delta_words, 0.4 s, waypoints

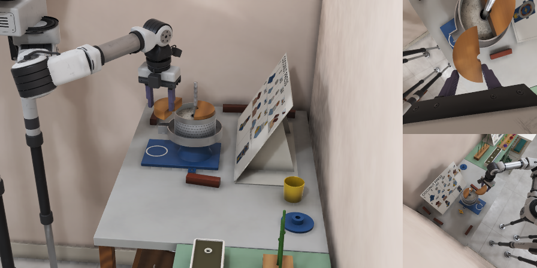R -105 738 1572, 3 99 10, 94 1 -34, 53. Base. Camera 961, 1 47 88, 100 -2 0

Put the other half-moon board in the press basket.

R right 50 down 9 away 57 ccw 14 close 10 B500500500
